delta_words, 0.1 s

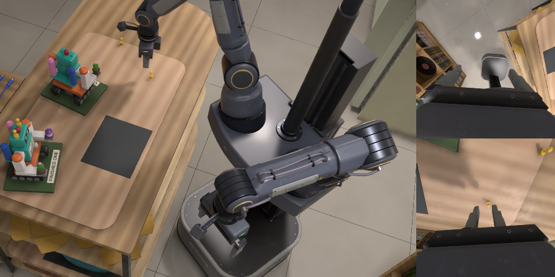R -50 1279 1143, 0 100 0, 4 0 100, 29. L 163 1047 420, 0 100 0, -61 0 79, 110. Base. Camera 2237, 11 83 54, 99 -13 0

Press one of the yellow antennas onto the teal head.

R right 16 down 30 away 6 ccw 1 L right 0 tipaway 0 B500500500
